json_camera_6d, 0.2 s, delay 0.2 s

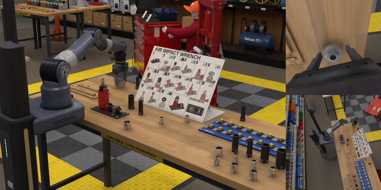R -139 -83 2677, 0 95 32, 55 -27 79, 80. Base. Camera 833, 0 -95 -33
{"arm": {"position": [-0.139, -0.083, 2.677], "rotation": [-0.834, -0.177, 0.522, 0.551, -0.268, 0.790], "gripper": 0.080}, "base": [0.000, 0.000, 0.000]}

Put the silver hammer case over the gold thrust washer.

{"arm": {"position": [-0.139, -0.071, 2.681], "rotation": [-0.834, -0.178, 0.522, 0.551, -0.270, 0.789], "gripper": 0.080}, "base": [0.000, 0.000, 0.000]}
